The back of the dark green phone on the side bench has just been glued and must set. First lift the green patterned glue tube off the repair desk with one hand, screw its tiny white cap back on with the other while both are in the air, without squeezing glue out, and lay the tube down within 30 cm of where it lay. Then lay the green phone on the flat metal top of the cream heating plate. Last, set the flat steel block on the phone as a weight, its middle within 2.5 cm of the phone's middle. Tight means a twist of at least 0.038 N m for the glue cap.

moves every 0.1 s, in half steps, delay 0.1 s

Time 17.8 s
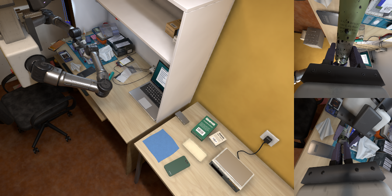C550 R407784583456570556534455583008e456767482 L402793588539579452579499561040e317756656

R500500500496508505500
hold
hold
R502498499494510509500
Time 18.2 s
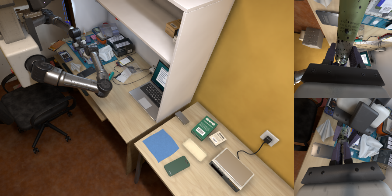C550 R407784583456570556538458582008e455767482 L402793588539579452579499562040e317755656

R502498499487520517500
R500500500481530526500
R501500502477538528500
R500500500477538528500
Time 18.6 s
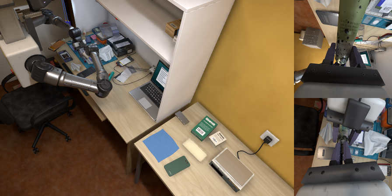C550 R407784583456570556559476577008e455768482 L402793588539579452579499562040e317755656

R500500500481532526500e500498500
R500500500485522518500
R502498499491516512500
R502498499495508508500
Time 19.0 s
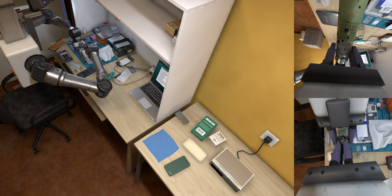C550 R407784583456570556574493567008e455768482 L402793588539579452579499562040e317755656

R500500500
hold
hold
R500500500498506504500
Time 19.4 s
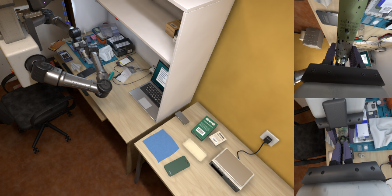C550 R407784583456570556575495566008e455768482 L402793588538579452579499562040e317755656

R500500500492512507500
hold
R500498500498504504500
hold
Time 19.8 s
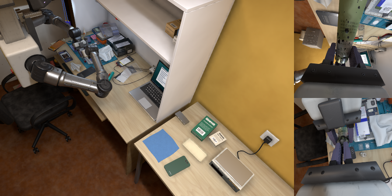C550 R407784583456570556579500562008e455769482 L402793588538579452579499561039e317755656

hold
R500500500500500500526
hold
hold
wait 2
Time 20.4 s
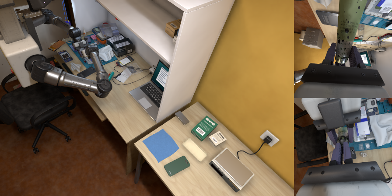C550 R407784583456570556579500562014e455769482 L402793588538579452579499562039e317755656

hold
hold
hold
R502498499
R504494495
